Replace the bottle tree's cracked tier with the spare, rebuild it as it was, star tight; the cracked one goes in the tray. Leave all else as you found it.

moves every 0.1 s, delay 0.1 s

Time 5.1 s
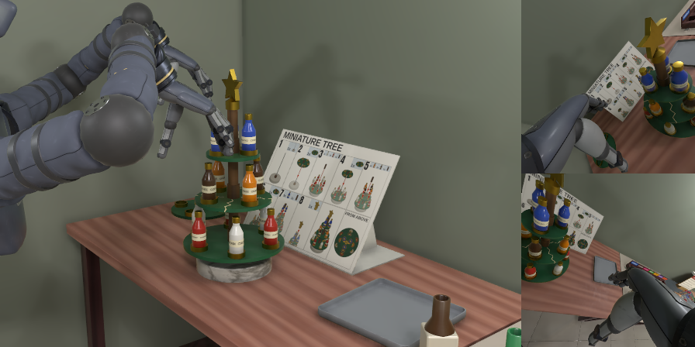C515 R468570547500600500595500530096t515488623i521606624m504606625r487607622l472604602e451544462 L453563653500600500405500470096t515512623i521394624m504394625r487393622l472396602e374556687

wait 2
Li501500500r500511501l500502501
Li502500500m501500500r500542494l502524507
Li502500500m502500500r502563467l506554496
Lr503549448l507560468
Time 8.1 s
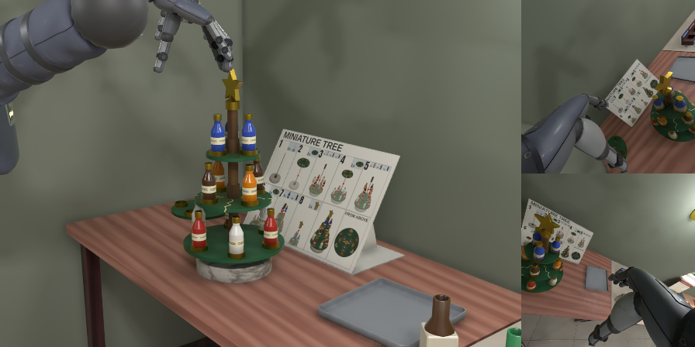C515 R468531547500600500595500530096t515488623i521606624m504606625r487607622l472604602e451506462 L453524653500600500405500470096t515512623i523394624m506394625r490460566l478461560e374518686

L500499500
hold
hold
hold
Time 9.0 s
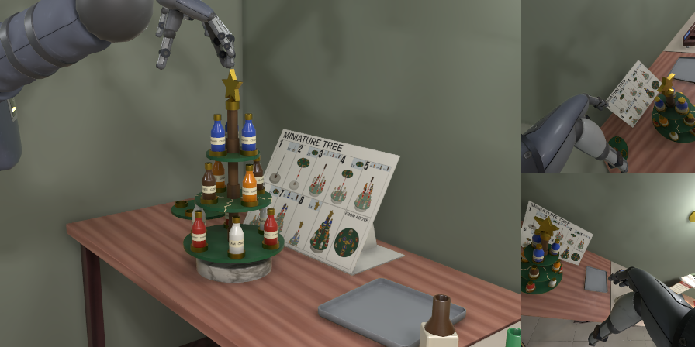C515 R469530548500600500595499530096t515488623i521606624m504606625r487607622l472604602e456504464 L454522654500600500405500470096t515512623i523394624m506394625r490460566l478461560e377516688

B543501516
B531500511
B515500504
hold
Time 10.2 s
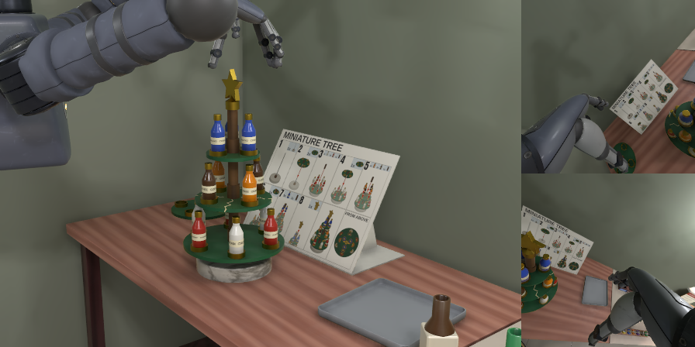C515 R490531561499600500594501535096t515488623i521606624m504606625r487607622l472604602e477504475 L470524667499600500406499465096t515512623i523394624m506394625r490460566l478461560e388516695

R502499495500501500500 L500497493500498500500t500497501i500506501m500503500
R512501493500503500500 L507499487500495500500t500489501i500515501m500512500
R523502485500506500500 L512505474500490500500t500488501i501514500m500512500
R529501476500508500500 L513511461500484500500t500488500i501511500m500512500
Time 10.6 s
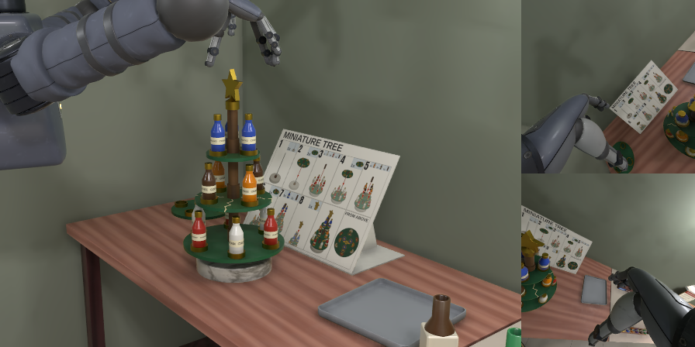C515 R490530559500600500594500533096t515488623i521606624m504606625r487607622l472604602e476505473 L469523663500600500408500462092t515508624i523403626m506399625r490460566l478461560e390515694

R533499467500510500500 L512513450500478500500t500489500i500512500m500512500e536475479
R537499463500512500500 L512512445500473500500t500487500i500513500m500512500e538461470
R540500463500513500500 L513511446500471500500t500487500i500512500m500512500e539454460
R541500464500513500500 L514512447500472500500t500489500i500505500m500512500e538455452
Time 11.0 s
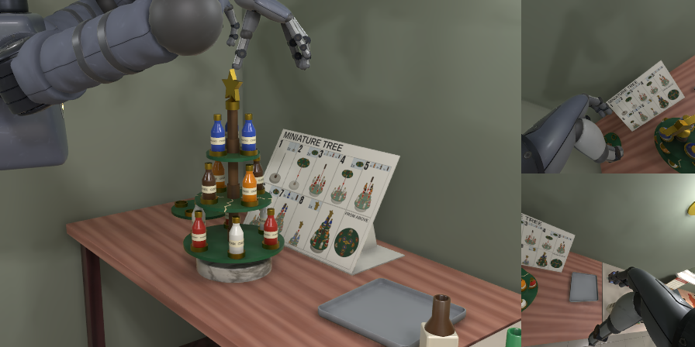C515 R504531547500600500598500519096t515488623i521606624m504606625r487607622l472604602e473509466 L475528644500600500423500436059t515492624i524420625m506415625r490460566l478461560e405505685

R542500465500512500500 L514513451500475500500t500491500i500504500m500505500e533459449
R540499465500512499500 L511513457500480499500t500498500m500505500e525464451
R535499468500511499500 L508511469500487499500t500497500e515474462
R529499474500509499500 L504508482499493500500t500496499i500503499m500504499e507484475
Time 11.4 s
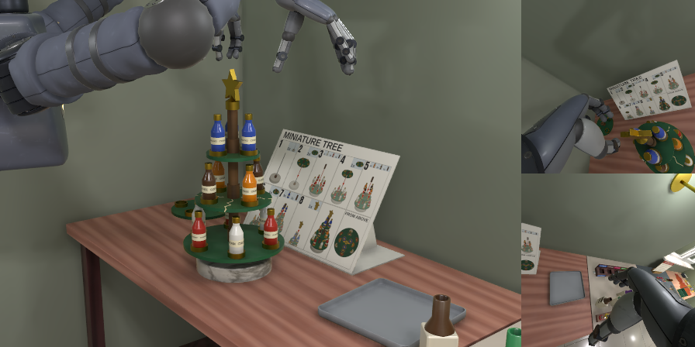C515 R520531533499600500600501503096t515488623i521606624m504606625r487607622l472604602e470512461 L480533625500600500449500414040t515480625i524426625m506425625r490460566l478461560e419488664

R520499483500507499500 L502504493499497500500t500498500i500501500m501500500e502492488
R512500491499504499500
R506500496499502500500
hold
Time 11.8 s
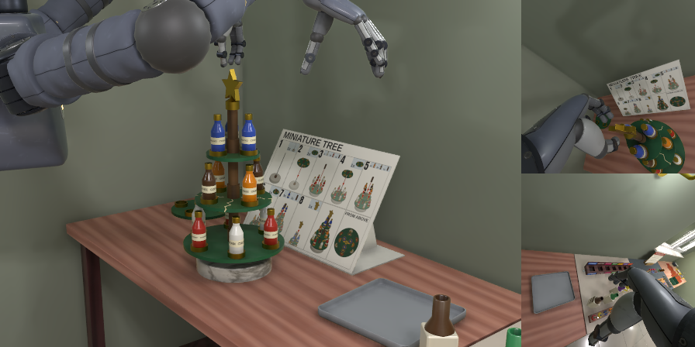C515 R532531523500600500600500490096t515488623i521606624m504606625r487607622l472604602e470513460 L482536618500600500458500409035t515478624i524428625m507428625r490460566l478461560e420483657

hold
hold
L503505500500499500500e500497496
L507512501500498500500e501495492
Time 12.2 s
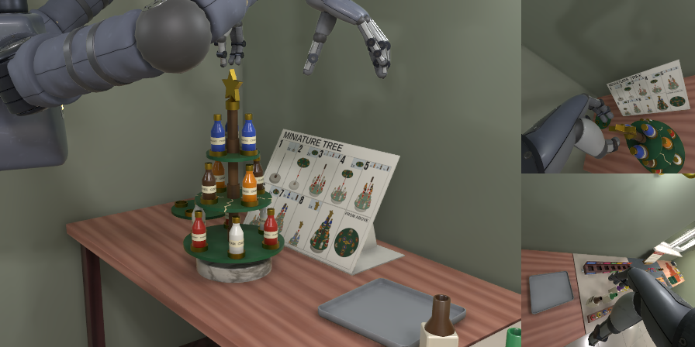C515 R532531522499600500599501490096t515488623i521606624m504606625r487607622l472604602e470513460 L482536618500600500457500410036t515478624i524428625m507427625r490460566l478461560e420483658

L506518501500494500500e506499492
L503521501500490500500e510504493
L501521500500490500500
L500517500500490500500
